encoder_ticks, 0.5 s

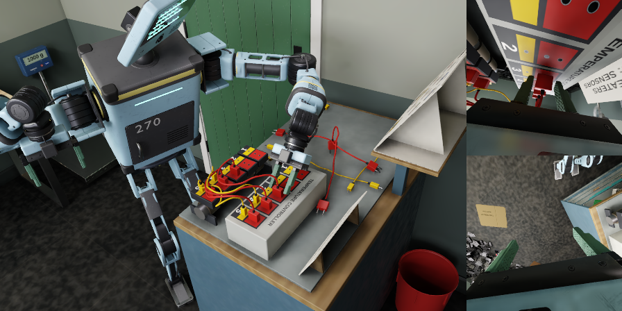R joints 137 77 -79 124 -63 115 -126, 321 -367 310, 0 0 -100, 0 100 0, 110. L joints 105 51 -89 95 108 -51 -35, 567 171 124, 22 -62 -75, 94 33 0, 42. Torso joints 448. Base. Camera 1303 -342 936, -71 36 -60, 52 85 -11
3611,2928,1148,3464,1330,3361,612,110,3247,2629,1037,3131,3276,1469,1650,42,448,0,0,2048

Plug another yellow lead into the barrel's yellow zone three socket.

3608,2930,1146,3464,1328,3359,610,110,3339,2675,1029,3179,3256,1383,1762,42,449,0,0,2048
